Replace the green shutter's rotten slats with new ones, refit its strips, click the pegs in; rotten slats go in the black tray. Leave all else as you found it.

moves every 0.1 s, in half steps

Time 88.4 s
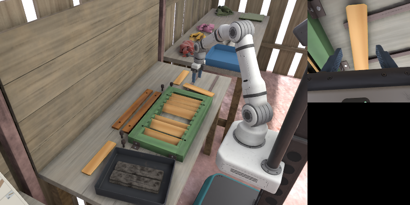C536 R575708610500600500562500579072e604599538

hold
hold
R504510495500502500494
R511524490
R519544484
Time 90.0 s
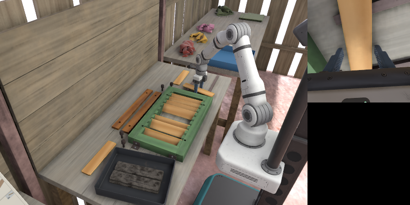C536 R579727606500600500562500578063e603604544

hold
hold
hold
hold
hold
R500482500
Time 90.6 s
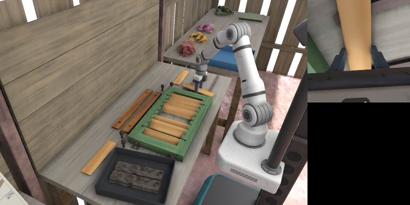C536 R579726606500600500562500578051e603604544

R500460500
R499430498
R497410495502500499500
R483414471509498495500
R467436445517494489500
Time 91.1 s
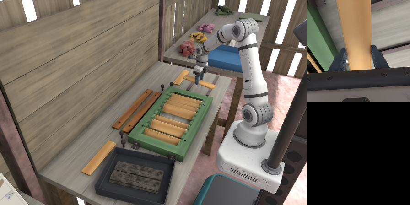C536 R577707602502600505561495579051e605596533

R453466425521492485500
R448490417525492483500
R444500414526492484500
R443498412526492484500
R445498411525494483500
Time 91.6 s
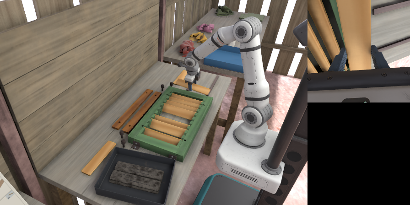C536 R562704579517594529552467578051e601588513

R445498411525494483500
R443498412526492484500
R446498413526492484500
R446496413526494484500
R444498414526494484500
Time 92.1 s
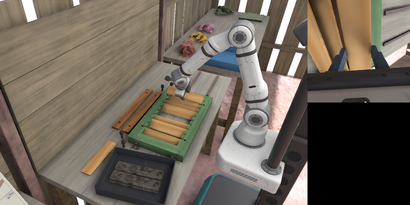C536 R547704555528581552540441570051e590589501

R447510419524494485500
R454522429520494487500
R474532457513496491500
R490534485
R500522500
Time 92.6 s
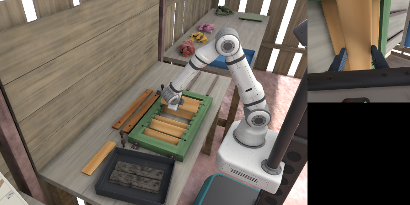C536 R539711543532570563532429562051e575595494

R500508500
hold
hold
R502506499
R502514499
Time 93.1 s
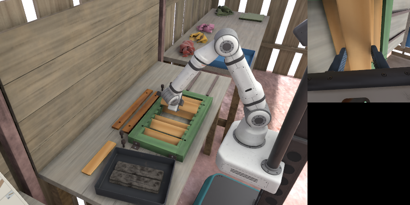C536 R539712542532571563533429563051e574596495

R501520497
R500520496
R497516490
R494516488
R492514488
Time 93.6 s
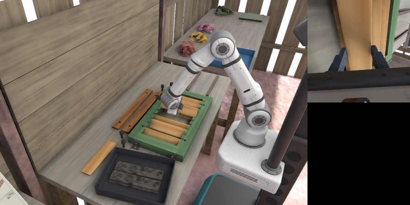C536 R538717540532571563533429563051e570598494

R495512491
R499506494
hold
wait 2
R501500502500500500510
R501500502500500500505
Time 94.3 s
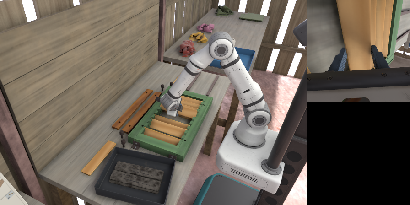C536 R537718539532571563533429563051e569599494

hold
R500500500
R499502498495500503500
R499504498484500508500
R500508500475500513500
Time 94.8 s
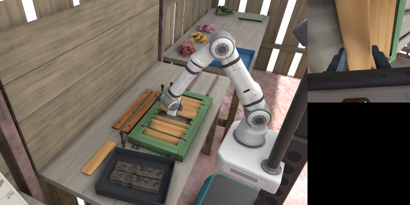C536 R537719539530575559534434567056e570598495

R500508500470500516500
R498506496470500516500
R496500493473500514500
R494480488479500511500
R490452480484500508500
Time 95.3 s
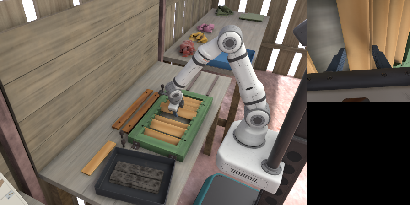C536 R536719538519590538541457580056e580593498

R493440486483498506516
R496446502475494508500
R500464531475486508500
R508482563482474505500
R512496584489466501500
